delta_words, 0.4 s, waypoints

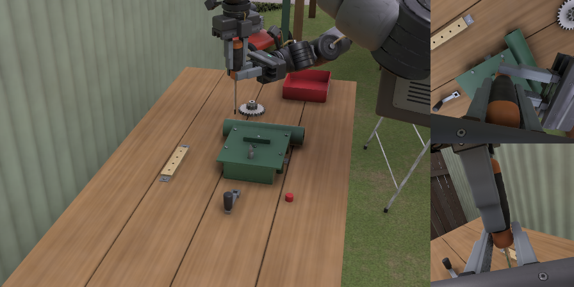R 47 510 1263, -84 0 -54, -54 -1 84, 26. L 47 479 1260, 0 100 -1, 84 0 54, 29. Base. Camera 721, -1 49 87, 100 1 0

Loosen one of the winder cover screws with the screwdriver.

R right 1 tipaway 0 open 26 L right 0 tipaway 0 close 28 B500500500
